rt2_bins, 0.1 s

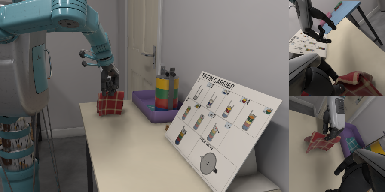R 420 -82 937, -13 -16 -98, 60 77 -20, 24, tips 15 19 125, 15 74 125, 7 44 74. L 421 82 891, 9 -2 -100, -42 91 -5, 0, tips 15 -41 122, 16 -55 123, 6 -45 63. Base. Camera 436 -1185 1232, 12 96 -27, 99 -12 2

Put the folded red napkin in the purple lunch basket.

0 128 128 128 128 128 128 190 128 128 128 128 128 128 128 128 128 131 133 132 125 126 141 255 128 128 128 128 128 128 128 128 128 128 128 128
